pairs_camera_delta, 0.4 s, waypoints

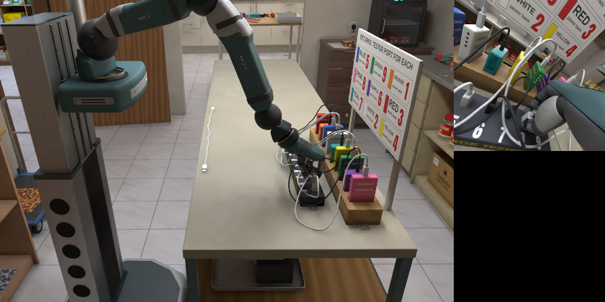R 256 77 1128, 15 85 51, 93 6 -37, 2, tips 9 34 124, 16 58 126, 7 45 63. Base. Camera 639, -1 -89 -45

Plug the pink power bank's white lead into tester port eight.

position x=+0 y=-4 z=+0 grip=+17 thumb thumb_x=+8 thumb_y=-11 thumb_z=+1 index index_x=-1 index_y=+12 index_z=+0 middle middle_x=-1 middle_y=-1 middle_z=+13 | base forward=+0 left=+0 turn_left=+0.0
